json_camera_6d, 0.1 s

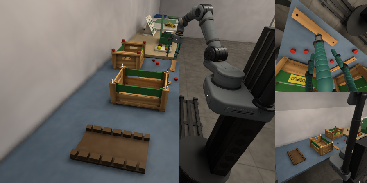R 318 -316 1323, -14 80 59, 89 36 -29, 84. Base. Camera 1361, 3 -82 -56
{"arm": {"position": [0.318, -0.316, 1.323], "rotation": [0.443, -0.480, 0.758, 0.886, 0.361, -0.289], "gripper": 0.084}, "base": [0.000, 0.000, 0.000]}

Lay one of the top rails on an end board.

{"arm": {"position": [0.344, -0.312, 1.349], "rotation": [0.323, -0.538, 0.779, 0.944, 0.243, -0.223], "gripper": 0.084}, "base": [0.000, 0.000, 0.000]}
